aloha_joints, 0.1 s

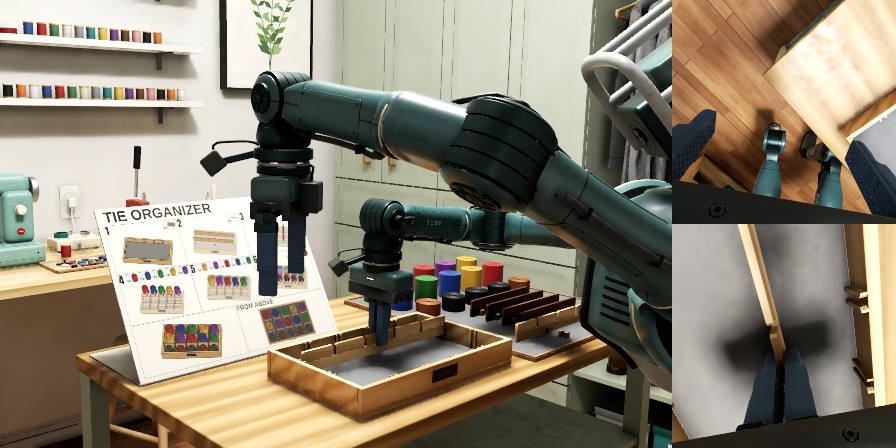R joints 82 43 -76 100 -95 99 2, 470 -192 51, 0 0 -100, 81 -59 0, 4. L joints 125 27 -112 69 -60 97 -142, 533 183 242, 0 0 -100, 0 -100 0, 110. Torso joints 269. Base. Camera 289 1025 443, 21 -97 -16, -98 -21 2
[2.180, 0.464, -1.949, 1.197, -1.044, 1.696, -2.478, 1.00, 1.424, 0.757, -1.331, 1.752, -1.652, 1.720, 0.034, 0.04, 0.269, 0.000, 0.000, 0.000]

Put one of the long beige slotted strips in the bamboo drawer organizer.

[2.180, 0.464, -1.949, 1.197, -1.044, 1.696, -2.478, 1.00, 1.413, 0.758, -1.336, 1.753, -1.662, 1.709, 0.033, 0.00, 0.270, 0.000, 0.000, 0.000]
